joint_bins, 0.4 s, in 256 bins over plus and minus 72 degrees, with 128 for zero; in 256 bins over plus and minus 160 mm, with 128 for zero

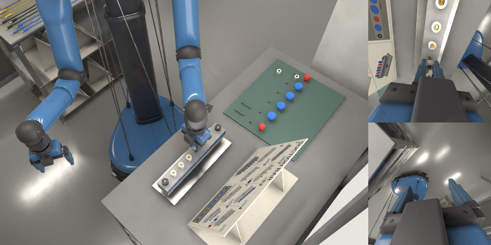R joints 24 9 105 0 -114 -24, 445 -378 144, 0 0 -100, 0 -100 0, 94. L joints -12 15 94 0 -110 -46, 514 124 136, 0 0 -100, -85 -53 0, 20. Torso joints 743. Base. Camera 1078 -38 1207, -53 12 -84, 27 96 -4

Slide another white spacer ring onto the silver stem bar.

128 128 128 128 128 128 255 128 128 126 128 130 129 40 128 128 128 128
